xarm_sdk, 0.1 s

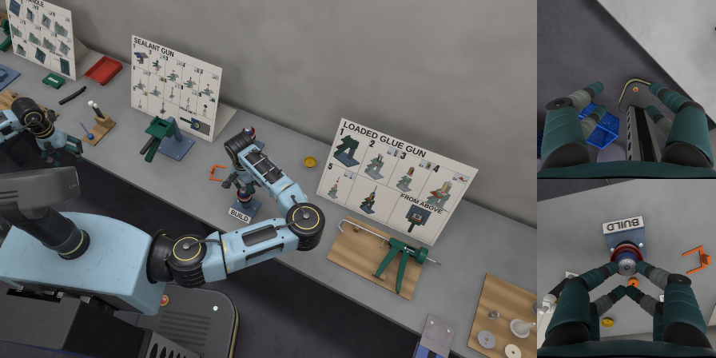R 425 -275 122, 0 0 -100, 50 87 0, 18, tips 18 -16 131, 19 18 131, -19 6 127, -19 -7 127. L 421 328 192, 0 0 -100, 34 -94 0, 59, tips 19 37 131, 19 -38 131, -19 -37 131, -19 37 131. Base. Camera -160 -485 1180, 50 12 -86, 15 -99 -5
right.set_servo_cartesian([424.9, -274.7, 121.8, 179.9, 0.0, 150.0])
right.set_gripper_position(141)
right.move_thumb(18.2, -16.3, 130.7)
right.move_index(18.6, 18.4, 130.9)
right.move_middle(-18.6, 5.5, 127.1)
right.move_ring(-18.6, -7.1, 127.3)
left.set_servo_cartesian([421.3, 327.6, 191.5, 179.9, 0.3, 20.0])
left.set_gripper_position(446)
left.move_thumb(18.5, 37.2, 130.8)
left.move_index(18.6, -37.6, 130.9)
left.move_middle(-18.6, -36.9, 130.8)
left.move_ring(-18.6, 37.0, 130.8)
base.move(0.0, 0.0, 0.0)

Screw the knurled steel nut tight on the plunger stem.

right.set_servo_cartesian([416.5, -282.6, 121.3, 180.0, 0.0, 113.5])
right.set_gripper_position(29)
right.move_thumb(18.3, -6.7, 127.2)
right.move_index(18.6, 3.0, 125.0)
right.move_middle(-18.6, 1.2, 125.3)
right.move_ring(-18.6, -2.8, 125.5)
left.set_servo_cartesian([421.4, 327.8, 191.3, 179.8, 0.3, 20.0])
left.set_gripper_position(445)
left.move_thumb(18.5, 37.0, 130.8)
left.move_index(18.6, -37.5, 130.9)
left.move_middle(-18.6, -37.1, 130.8)
left.move_ring(-18.6, 37.2, 130.8)
base.move(0.1, 0.0, 0.0)
